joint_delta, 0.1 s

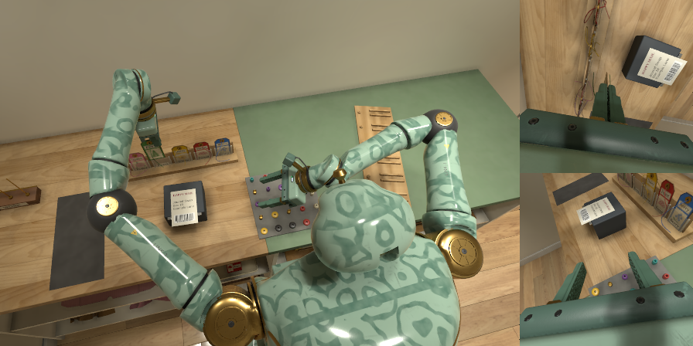R joints 116 27 -100 131 66 -45 66, 415 85 160, 24 76 -60, 95 -31 -1, 68. L joints 125 41 -100 62 -121 126 -114, 621 347 217, -2 -2 -100, -100 1 2, 1. Torso joints 205. Base. Camera 28 221 964, 48 -15 -86, -26 -97 2

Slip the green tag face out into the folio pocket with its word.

L498504502506497486494499 B500500500
